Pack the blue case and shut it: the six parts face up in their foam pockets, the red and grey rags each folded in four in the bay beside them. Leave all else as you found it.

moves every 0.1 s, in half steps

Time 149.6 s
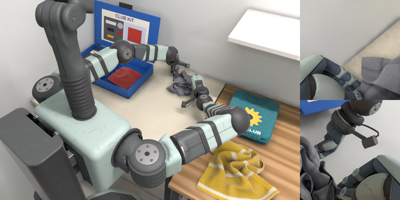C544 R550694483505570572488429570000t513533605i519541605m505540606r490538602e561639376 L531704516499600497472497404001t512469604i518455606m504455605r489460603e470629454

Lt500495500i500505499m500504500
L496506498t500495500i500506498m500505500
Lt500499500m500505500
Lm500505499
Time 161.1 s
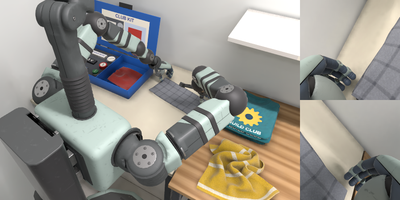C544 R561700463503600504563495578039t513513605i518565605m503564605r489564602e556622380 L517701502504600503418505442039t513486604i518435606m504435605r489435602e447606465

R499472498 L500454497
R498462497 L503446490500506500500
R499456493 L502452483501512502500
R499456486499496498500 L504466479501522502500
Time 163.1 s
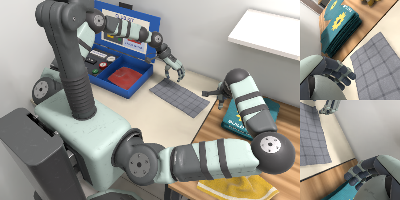C544 R565663420500600501515499599039t513513605i518565606m503565605r489565602e564612327 L524682478500600501410500545039t513486605i518435606m503435605r489435602e446602463

R500474454497486500500 L506490472500534500500
R500478467497488500500 L504492479500528500500
R498484478498492501500 L502494486498518501500
R499492488498496501500 L499496493498510501500
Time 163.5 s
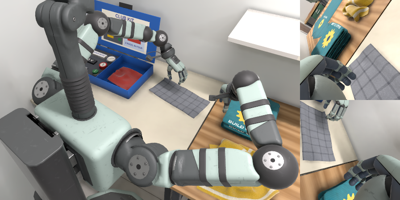C544 R565659413500600500507500600039t513513605i518565606m503565605r489565602e563613321 L526681474500600500421500562039t513486605i518435606m503435605r489435602e449604462

hold
R497498500
hold
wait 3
R496498501 L496500498
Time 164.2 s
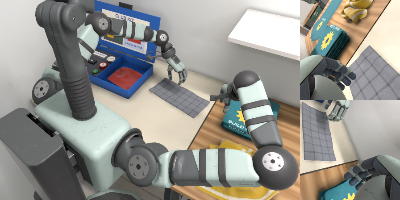C544 R565659412500600500506500600039t513513605i518565606m503565605r489565602e563613321 L526681473500600500422500563039t513486605i518435606m503435605r489435602e450605462

hold
hold
hold
L504524499502502499500
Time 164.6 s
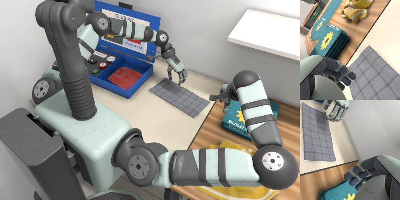C544 R565659413500600500506500600039t513513605i518565606m503565605r489565602e563613321 L526681473500600500422500563039t513486605i518435606m503435605r489435602e450604462

L512552499503504500500
L516576498501506502500
L520580500501506502500
L513572497500506500500
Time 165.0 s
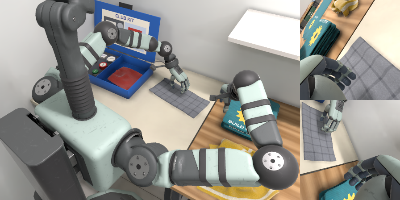C544 R565659413500600500506500600039t513513605i518565606m503565605r489565602e563613321 L530697473498600501425498566039t513486605i518435606m503435605r489435602e456614463

L506552498
L499540498
L497532500
L497520500
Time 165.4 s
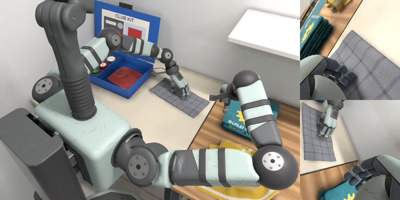C544 R565658412500600500506500600039t513513605i518565606m503565605r489565602e563613321 L531704473500600501426499567038t513486605i518436605m503436605r489435602e458622464

L496512501501500502500
hold
hold
L496510501t500497500i500502500m500501501r500502500
Lt500494500i500505500m500504500r500505500
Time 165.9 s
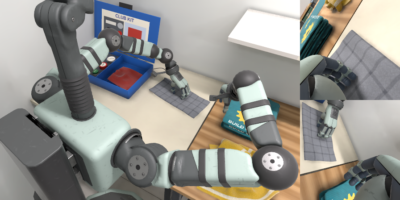C544 R565659412500600500506500600039t513513605i518565606m503565605r489565602e563613321 L531704473500600501426499567038t513486605i518436605m503436605r489435602e459622464

L496508501m500505500r500505500
L494506499t500495500i500505500m500505500r500505500
R497498500 Lt500495500i500505500m500505500r500505500
L494504499t500495500i500505500m500505500r500505500
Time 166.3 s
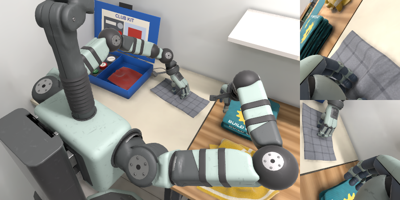C544 R565659413500600500506500600039t513513605i518565606m503565605r489565602e563613321 L531704473499600501426499567028t513481605i518441605m504442605r489441602e459622464

Lt500495500i500505500m500505500r500505500
Lt500495500i500505500m500505500r500505500
Lt500495500i500505500m500505500r500505500
Lt500495500i500505500m500505500r500506500
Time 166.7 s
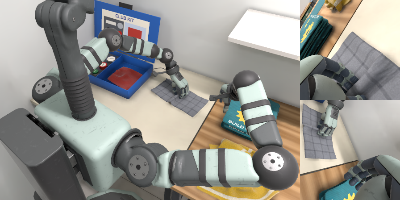C544 R565659412500600500506500600039t513513605i518565606m503565605r489565602e563613321 L531704473499600501426498567017t513476605i518446605m504448605r489448602e459622464

Lt500494500i500505500m500505500r500506500
Lt500494500i500505500m500505500r500506500
Lt500493500i500506500m500505500r500506500
Lt500492499i500506500m500506500r500506500
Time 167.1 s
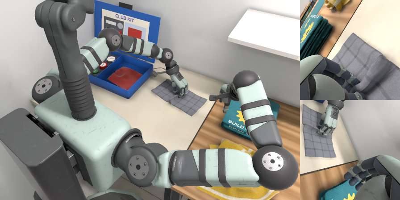C544 R565659412500600500506500600039t513513605i518565606m503565605r489565602e563613321 L531703473499600502426498567008t513473606i518452606m504453606r489455603e459621464

Lt500497499i500507500m500506500r500506499
Li500508498m500507499r500505499
Li499508498m500507499
Lt501486497m500503498
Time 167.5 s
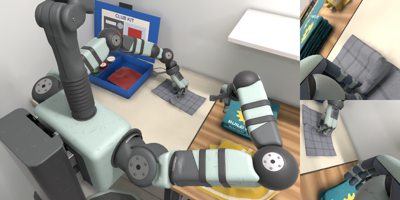C544 R565659412500600500506500600039t513513605i518565606m503565605r489565602e563613321 L531703473499600502426498567005t511476606i518458606m503459606r489461602e459621464

L494504502t503475492i498510496m500504497
Lt505465485i498516492m501506495
Lt505467485i498517492m501508496
hold
Lt505469485
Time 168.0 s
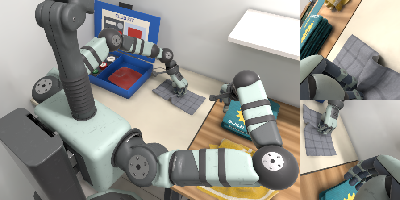C544 R565659412500600500506500600039t513513605i518565606m503565605r489565602e563613321 L531704473499600502426498567000t511470605i518458605m504458605r489461602e459621464

Lt505468484m500509495
Li497517491
hold
hold
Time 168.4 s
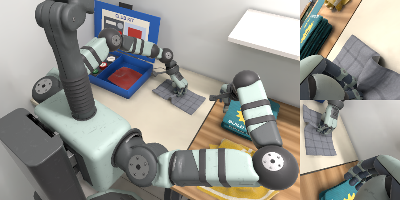C544 R565659412500600500506500600039t513513605i518565606m503565605r489565602e563613321 L531704473499600502426498567000t511469605i519458605m501458605r489461602e459621464

Lm503509496
L497494500500500500500
L497472500
L496446498t505469485
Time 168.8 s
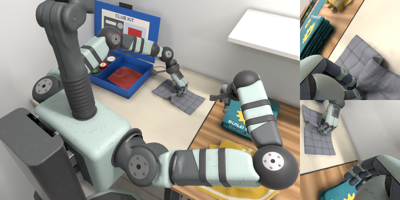C544 R565659413500600500506500600039t513513605i518565606m503565605r489565602e563613321 L531700473499600502426498567000t512469605i519458605m506457606r489461602e458620463

L496412498
L496392498
L497382500m498511494
L493384501
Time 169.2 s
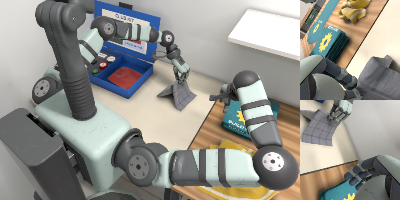C544 R565659412500600500506500600039t513513605i518565606m503565605r489565602e563613321 L531679473499600502426498567000t512469605i519458605m506457606r489461602e454608461

L481394508497498500500
L461408518497494500500
L431440532499488498500
L405474541500484500500
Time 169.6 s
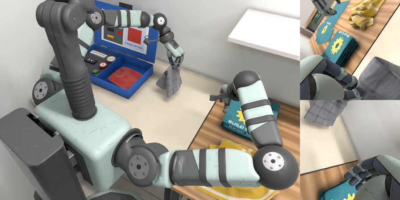C544 R565659413500600500506500600039t513513605i518565606m503565605r489565602e563613321 L521663478499600501422499562000t511469605i519458605m506457606r489461602e445598461

L393496546500484500500
L395500547499484498500
L396506549499484498500
L399512549498484501500
